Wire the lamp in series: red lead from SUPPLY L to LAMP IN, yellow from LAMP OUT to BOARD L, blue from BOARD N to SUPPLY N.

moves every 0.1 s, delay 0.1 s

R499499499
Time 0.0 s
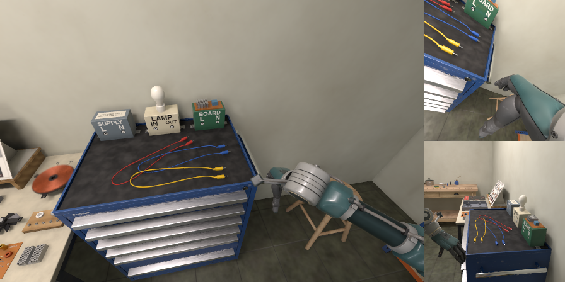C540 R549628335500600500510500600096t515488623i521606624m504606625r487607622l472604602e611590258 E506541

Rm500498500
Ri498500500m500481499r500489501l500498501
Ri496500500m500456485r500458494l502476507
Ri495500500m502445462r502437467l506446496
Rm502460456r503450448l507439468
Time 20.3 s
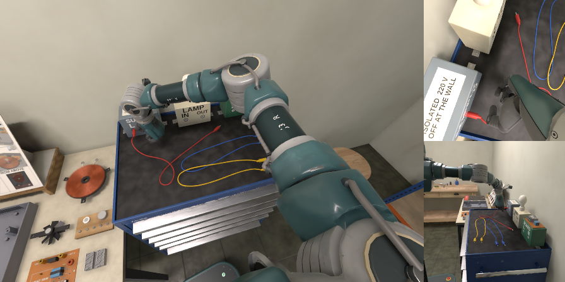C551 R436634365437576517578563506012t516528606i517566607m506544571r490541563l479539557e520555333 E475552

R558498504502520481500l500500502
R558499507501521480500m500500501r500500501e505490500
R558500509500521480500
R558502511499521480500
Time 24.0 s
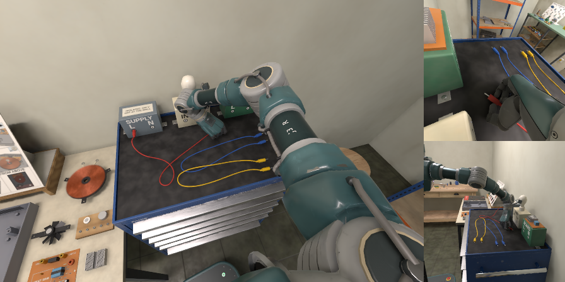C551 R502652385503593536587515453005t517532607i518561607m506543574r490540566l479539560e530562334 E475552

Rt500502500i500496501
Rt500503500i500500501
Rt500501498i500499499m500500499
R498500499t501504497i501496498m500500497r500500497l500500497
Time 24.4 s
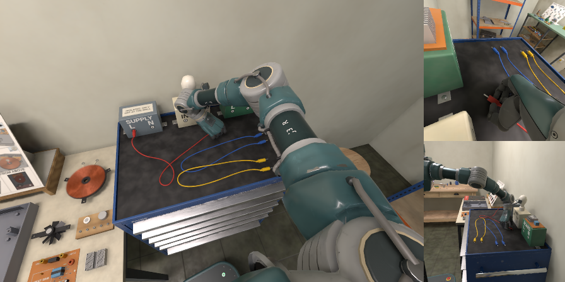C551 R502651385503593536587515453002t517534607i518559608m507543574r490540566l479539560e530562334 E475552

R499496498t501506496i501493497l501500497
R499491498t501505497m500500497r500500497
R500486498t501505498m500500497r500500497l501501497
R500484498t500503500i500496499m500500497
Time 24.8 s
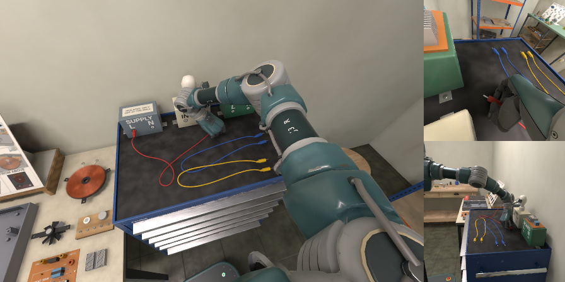C551 R502650385503593536587516453001t518535605i519557607m507544571r490540563l479539557e531561334 E475552

R500489498t500502500i500497499m500500497r500500497l500500498
Rm500500497r500500497l500500498
R499499498m500500497r499501498
Rm500501498l500501499
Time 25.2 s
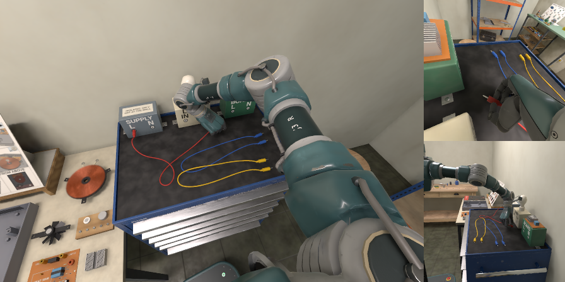C551 R502646385503593536587516453001t517534606i518557608m507544567r491540559l479540554e532558334 E475552

R498497497500499500500t501503498i501496498l500501499
R494490492500496500500t501505498i501495497m500501498r500501499
R489481485500491501500r500501498l500501499
R480475479500483501500t501506498i501494497m500500498l500501499
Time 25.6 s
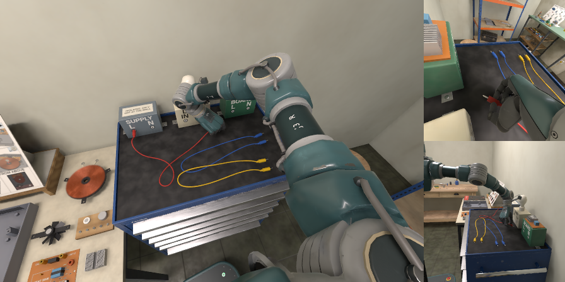C551 R500644383501593536589516456002t518534606i519557607m507545564r490541558l478541553e532557334 E475552

R473475476500476502500r500501498l500501499
R468483479500470502500t501507497i502492496
R467494485500468502500t501509496i502491495r500501499
R464507492499469502500t501507497i501493496
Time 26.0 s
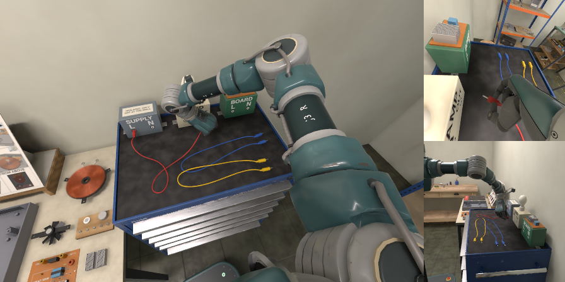C551 R489636375486593534598518490001t518535606i519557608m507545563r490542556l478542551e536548334 E475552

R462515497499472502500t500505498i500494497l500500499
R467518501500480501500t501505498
R476516502500488501500t501506498
R487510502500494501500t501505498
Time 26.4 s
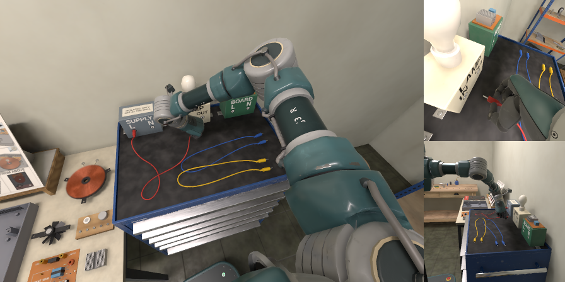C551 R475641374474593526595520523001t517535606i518557608m507545563r490543556l478542551e530550334 E475552

hold
hold
hold
hold
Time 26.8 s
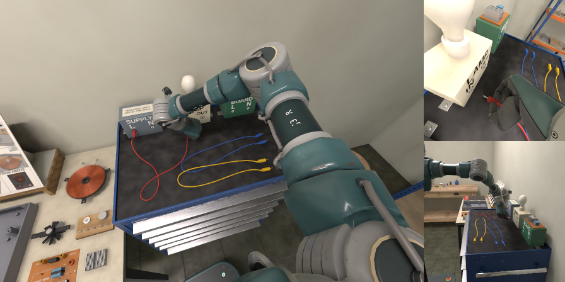C551 R472643375472593525594521526001t518535606i518557608m507545563r490543556l478542550e528552334 E475552

hold
R498498508500498500500
R497498516500497500500
R497498518500497500500
R497499513
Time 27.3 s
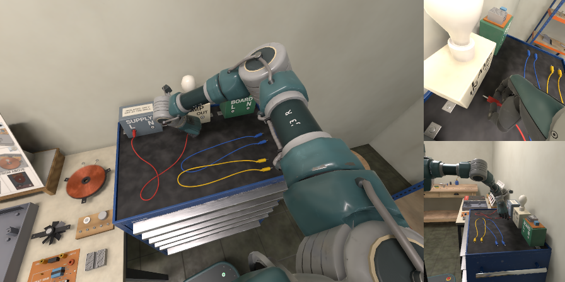C551 R472643378472593524594521528001t518535606i518557608m507545563r490543556l478542550e528552334 E475552

R497499508
R497499505501500500500
R497499504
R498499504
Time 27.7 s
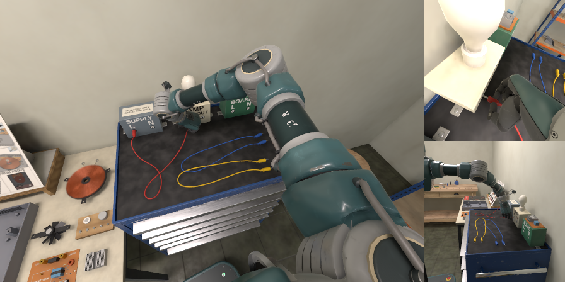C551 R471643383471593524593521529001t518535606i518557608m507545563r490543556l478542550e526553334 E475552

R499499503
Rt501506498i501493495
Rt502507497i502491494
Rt502509497i502490494
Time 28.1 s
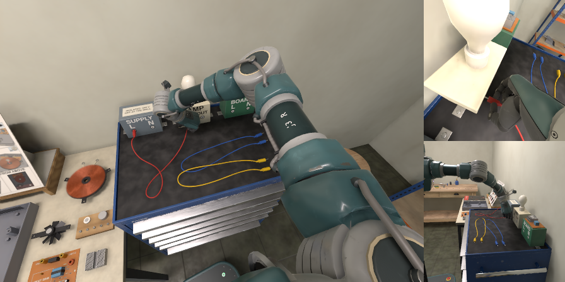C551 R470643384471593525593521529001t517535606i518557608m507545563r490543556l478542550e525554334 E475552

Rt502510496i502489493
Rt502511495
Rt503512495i503488492
Rt503514493i503485490l501500501
R498499501t504522487i505479484r500500501
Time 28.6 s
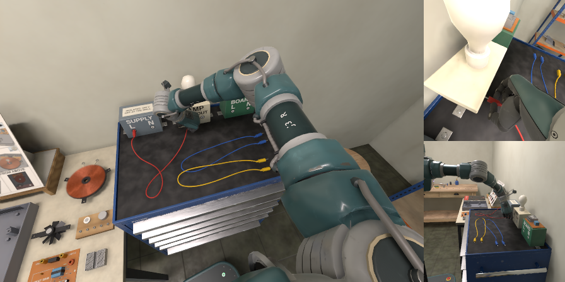C551 R470643384471593525593521529001t517535606i518557608m507545563r490543556l478542550e525554334 E475552

R497498503t505524484i506477481
R496498505t504525484
R496497506i506476480r500500499
R496496507
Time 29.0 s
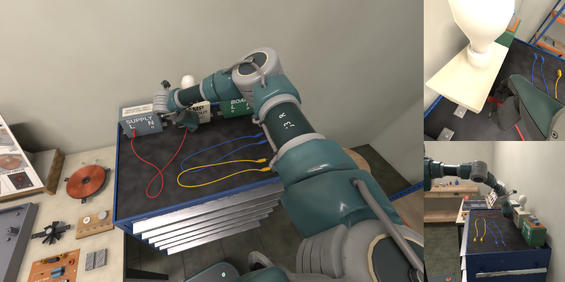C551 R470643385472593524593521529000t517536606i518557608m507545563r490543557l478542551e524554334 E475552

R496496509
R495497510
R495498509
R496497508t506524482i506476481
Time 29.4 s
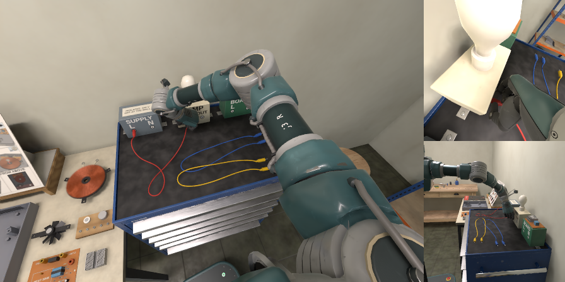C551 R469643387472593524593521529000t515536606i518557608m507545563r490543556l478542551e522555334 E475552

hold
R496497508
hold
R497497507t504519488i504480487
R498497503t501507496i501492496
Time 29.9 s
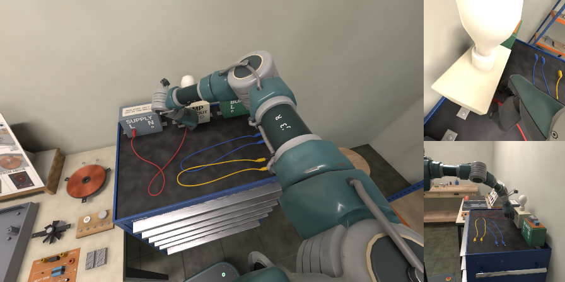C551 R469643388472593524593521529000t515537606i518558609m507545563r490543556l478542551e522556335 E475552

R499498498t500499500i500500499
R499498497t500498500i500501500
R500497496t501497500i500501500
R501495495t501497501i500502500
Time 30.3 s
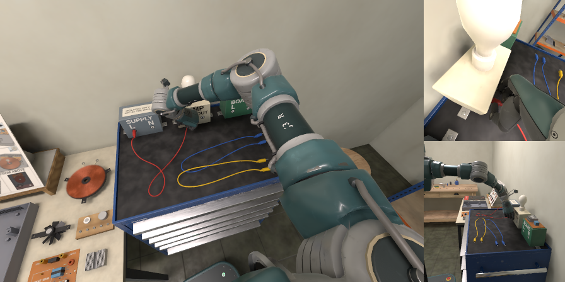C551 R469643386471593525593521529002t515535606i518560609m507545563r490543556l478542551e524554333 E475552

R502492492500500500500t500494501i499506499m500500502r500499501l500499501
R506486488t501494500i499508498m500499506r500497503l500500503
R513481482500503500500t501496500i499505499r500498506l500499504e514481501
R528482474500512498500t502498500m500500506r500499504e519483501
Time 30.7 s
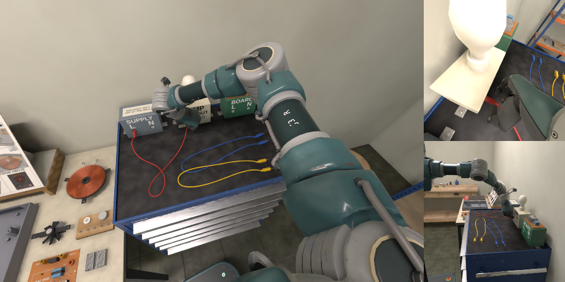C551 R471639383471593525593521529011t516529606i517566608m507544567r490541558l478542553e527552334 E475552

R543487467499523497500i500499500m500500505r500500503l501497504e525486500
R551494464499533496500m500500505r500500502l501498503
R551498466498538495500r500500502l501499503
R546500469497541494500r500500502
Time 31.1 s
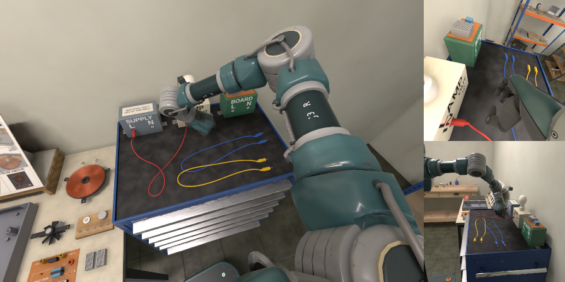C551 R489634371485594532598518495012t517528606i517566607m507544573r490540563l479539558e536545334 E475552

R543500472497541495500r500500502
R541500474496542495500r500500502l500500501
R542501473495542496500
R544503473495542497500
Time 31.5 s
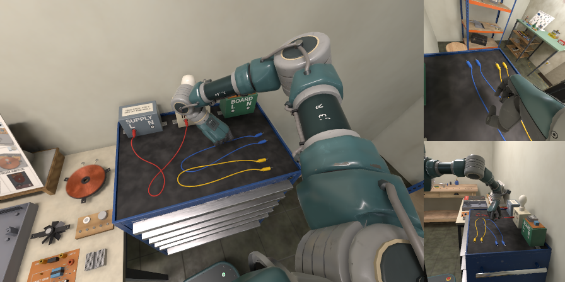C551 R507634361509595529581510442012t517528606i517566607m507544574r490540565l479539559e545547334 E475552

R546506472495540498500
R549515471495535498500e542509489
R548522470496529499500
R540522474497521499500
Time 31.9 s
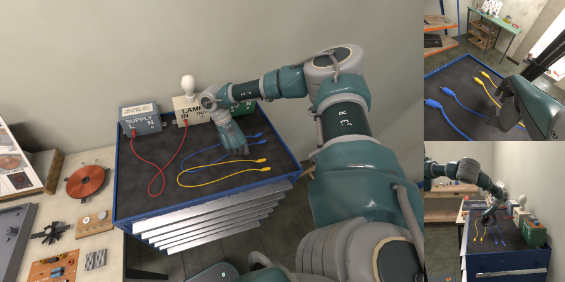C551 R527638349523596513540503409012t517528606i517566607m507544574r490540565l479539560e560551331 E475552

R529518481498514500500
R515510490499508500500
hold
hold
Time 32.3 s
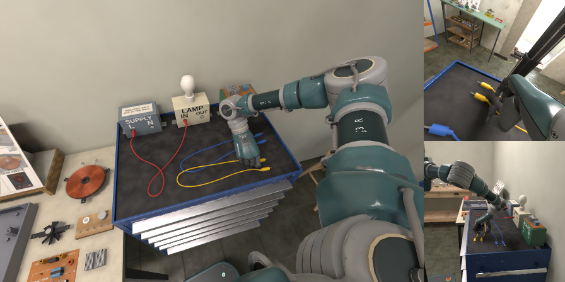C551 R537645343525597506523500403012t517528606i517566607m507544574r490540566l479539560e571554326 E475552

R499499499
R501499499
R505500500
R510502501500499500500
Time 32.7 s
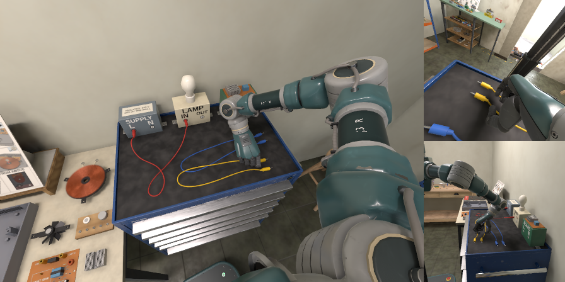C551 R538645343525597506523500403012t517528606i517566607m507544574r490540566l479539560e571554326 E475552

R515504503
R516505504
R512509503
R508513501
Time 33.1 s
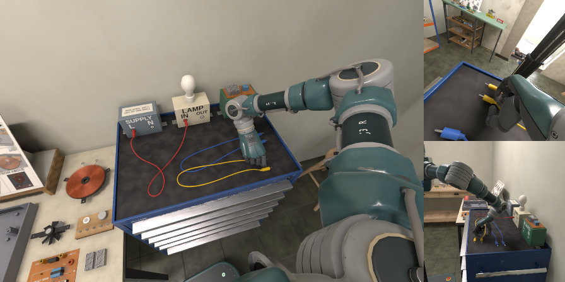C551 R543647345525597506524500403012t517528606i517566607m507544574r490540566l479539560e573555325 E475552

R503512499
R501508499
R499504499e499507500
R499503498e501508499
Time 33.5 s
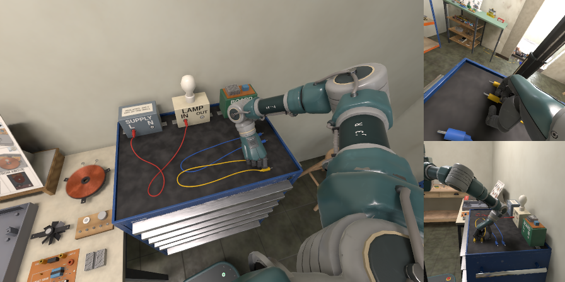C551 R545651345525597506524500403012t517528606i517566607m507544574r490540566l479539560e573557325 E475552

R500502498e501505499
Re500504500
R500501498
hold
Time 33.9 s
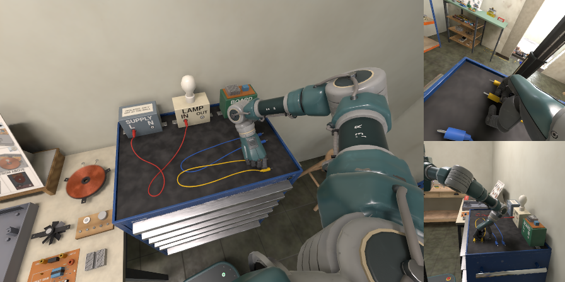C551 R545652346525597507524500403012t518528606i517566607m507544574r490540566l479539560e574559325 E475552

Rt499502501i500498501
Rt500505501i501495501
R500502498
Ri501495500
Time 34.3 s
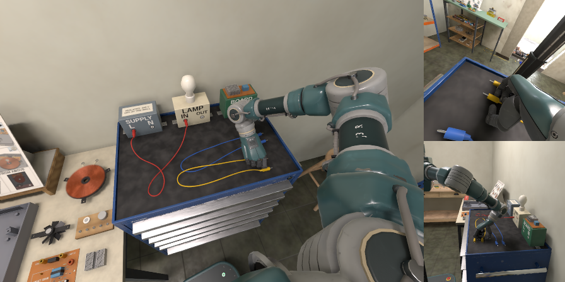C551 R545652346525597507524500403008t518530606i518563608m507544574r490540566l479539560e574559325 E475552

Ri500495500
Rt499502500i500495500
Rt499502500i500495500
Rt499499500i500499500
